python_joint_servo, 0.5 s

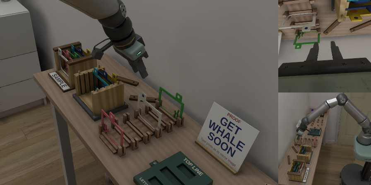R joints 5 43 24 85 -40 35 39, 713 114 156, 42 -1 -91, 0 100 -1, 33. Torso joints 524. Camera 253 -512 612, 49 66 -57, 82 -58 2
arm.servo_j([0.081, 0.751, 0.427, 1.486, -0.690, 0.611, 0.685])
arm.gripper.move(0.033)
torso.move(0.524)

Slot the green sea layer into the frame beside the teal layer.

arm.servo_j([0.248, 0.865, 0.484, 1.299, -0.626, 0.656, 0.429])
